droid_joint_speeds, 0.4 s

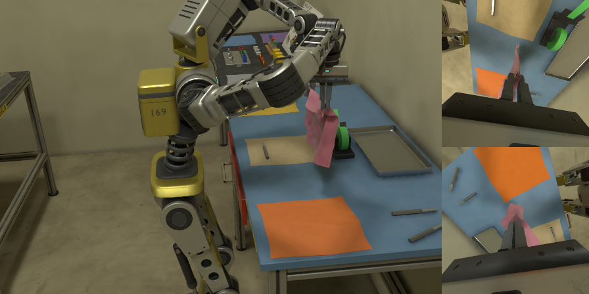R joints 124 46 -99 104 117 -99 -16, 399 -189 1179, 0 0 -100, -96 26 0, 2. L joints 135 17 -118 98 136 -65 -24, 400 4 1148, 2 -19 -98, 100 5 1, 9. Torso joints 458. Base. Camera 41 -1479 1713, 4 90 -44, 100 -8 -6

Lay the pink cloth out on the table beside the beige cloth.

[-0.11, 0.10, 0.02, 0.09, -0.11, 0.03, -0.51, 1.00, 0.02, -0.23, 0.01, -0.25, 0.00, -0.40, -0.08, 0.93, 0.002, 0.000, 0.000, 0.000]
